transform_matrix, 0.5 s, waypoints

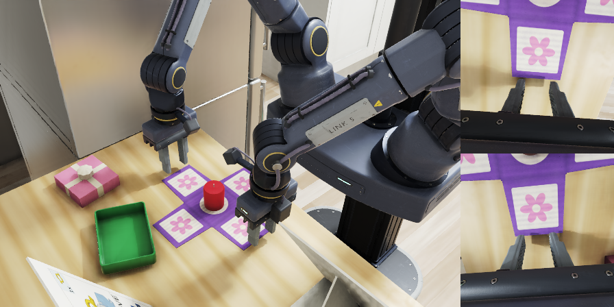R 449 -208 28, 0 6 -100, 100 -1 0, 36. L 451 61 28, -1 -6 -100, -100 1 1, 36. Base. Camera 916 458 749, -52 -55 -65, -73 68 1
right matrix: 0.007 1.000 -0.003 0.449 0.998 -0.007 0.058 -0.208 0.058 -0.004 -0.998 0.028; gripper: 0.036
left matrix: -0.008 -1.000 -0.006 0.451 -0.998 0.008 -0.055 0.061 0.055 0.005 -0.998 0.028; gripper: 0.036
base: 0.000 0.000 0.000

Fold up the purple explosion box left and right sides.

right matrix: 0.007 1.000 0.003 0.450 1.000 -0.007 0.011 -0.216 0.011 0.003 -1.000 0.021
left matrix: -0.008 -1.000 -0.003 0.451 -1.000 0.008 -0.007 0.071 0.007 0.003 -1.000 0.021
